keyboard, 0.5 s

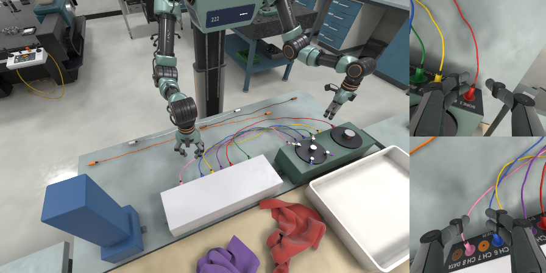R -76 619 435, 0 100 -1, 100 0 3, 28, tips 0 -23 145, 12 22 147, -12 22 147. L 589 621 655, 0 100 0, 74 0 67, 27, tips 0 23 145, 12 -22 147, -12 -22 147. Base. Camera 1571, -2 76 65, 100 3 0

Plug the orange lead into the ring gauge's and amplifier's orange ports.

R> a117 f4 s18 e37 x1 L> a27 r1 w23 q34
